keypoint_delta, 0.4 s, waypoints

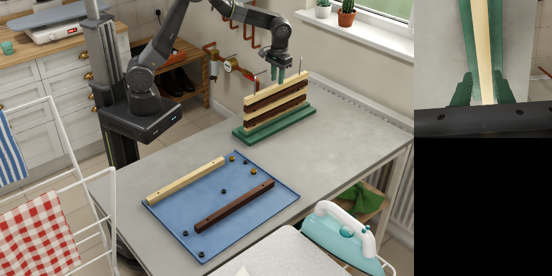R 259 914 1604, 0 100 0, -59 0 80, 31. Base. Camera 1146, -2 60 80, 100 4 0

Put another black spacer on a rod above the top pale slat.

R438496379471496477466496461 B500500500
